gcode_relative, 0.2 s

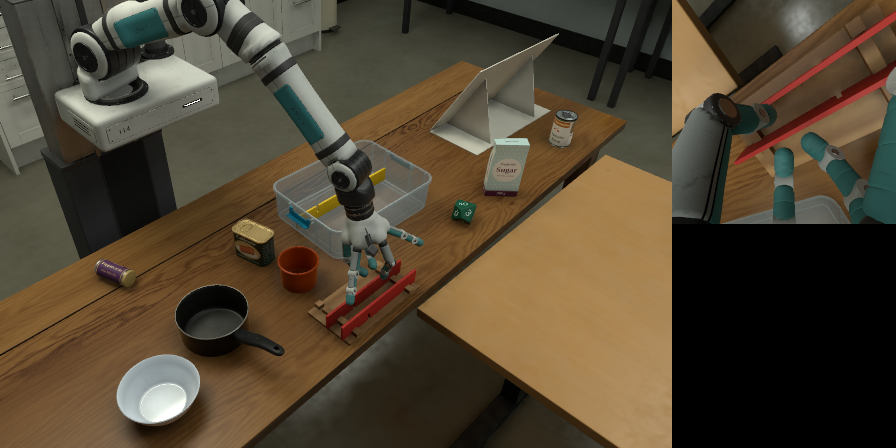R 727 184 103, 26 8 -96, -96 2 -26, 31, tips 0 -24 146, 113 -37 129, 14 19 147, -14 19 147, -113 -37 129. Base. Camera 1314 -550 1011, -53 55 -64, 71 70 1

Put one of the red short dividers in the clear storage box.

G91 G1 X14.3 Y-10.5 Z-8.4 A-0.5 B0.8 C0.3 S31.0
